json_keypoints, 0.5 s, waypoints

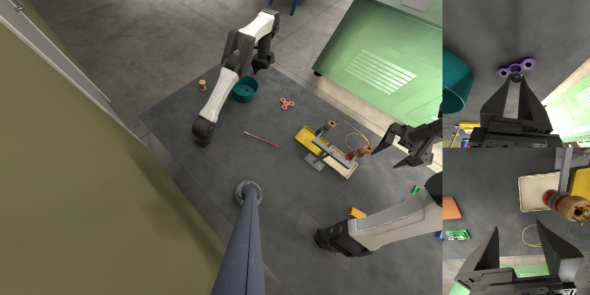R 398 -293 121, -7 -1 -100, 1 100 -1, 75. L 567 370 35, 7 -19 -98, 100 -2 7, 21. Camera -115 39 622, 30 26 -92, 65 -76 0
{"right": {"points": [406.1, -292.3, 240.9, 397.4, -340.6, 121.5, 398.5, -245.6, 120.8]}, "left": {"points": [559.0, 392.9, 152.8, 587.4, 369.2, 36.8, 546.8, 370.0, 33.9]}}

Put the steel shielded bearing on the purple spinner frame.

{"right": {"points": [406.1, -292.0, 240.9, 397.4, -340.3, 121.5, 398.4, -245.3, 120.8]}, "left": {"points": [560.2, 393.0, 145.9, 582.7, 369.3, 29.4, 551.6, 369.9, 27.4]}}
